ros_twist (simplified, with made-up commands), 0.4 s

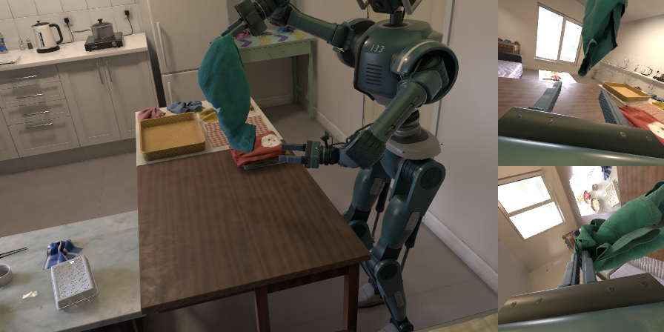R 563 -89 1367, 89 7 -46, -46 12 -88, 7. L 428 22 979, 91 -41 7, -41 -91 3, 70. Base. Camera 800 1292 1656, -17 -86 -48, -97 24 -9

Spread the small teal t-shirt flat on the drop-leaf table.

right_twist: {linear: {x: 0.003, y: -0.001, z: 0.003}, angular: {x: 0.00, y: 0.00, z: -0.02}}
right_gripper: {position: 0.006}
left_twist: {linear: {x: -0.005, y: -0.009, z: -0.001}, angular: {x: 0.05, y: -0.09, z: -0.03}}
left_gripper: {position: 0.070}
cmd_vel: {linear: {x: 0.000, y: 0.000}, angular: {z: 0.000}}
